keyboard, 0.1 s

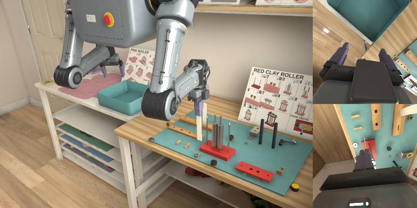R 147 585 1119, 2 100 2, 65 -3 76, 2. L -273 517 1511, 7 97 25, 98 -2 -19, 94. Base. Camera 783, -3 43 90, 100 7 0

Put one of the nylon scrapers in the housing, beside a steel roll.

R> d8 s12 x2
